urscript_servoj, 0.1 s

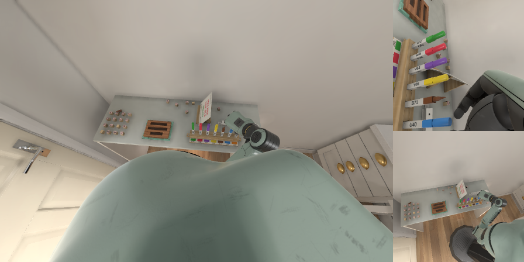R joints 85 6 136 47 -106 -76, 265 -395 178, 17 -49 -85, 98 18 9, 12, tips 19 34 149, 21 77 150, 9 53 80, -13 49 72. Torso joints 665. Base. Head -33 62. Camera 84 -35 775, 39 -25 -88, -54 -84 0
servoj([1.4842, 0.1055, 2.3713, 0.8135, -1.8551, -1.3332])
rq_move(229)
set_thumb([0.019, 0.034, 0.149])
set_index([0.021, 0.077, 0.150])
set_middle([0.009, 0.053, 0.080])
set_ring([-0.013, 0.049, 0.072])
set_torso([0.665])
set_base([0.000, 0.000, 0.0000])
set_head([-0.5756, 1.0837])

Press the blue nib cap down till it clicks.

servoj([1.5280, 0.1053, 2.3717, 0.8422, -1.8764, -1.3512])
rq_move(230)
set_thumb([0.020, 0.035, 0.149])
set_middle([0.008, 0.053, 0.086])
set_ring([-0.013, 0.049, 0.078])
set_base([0.000, 0.000, 0.0003])
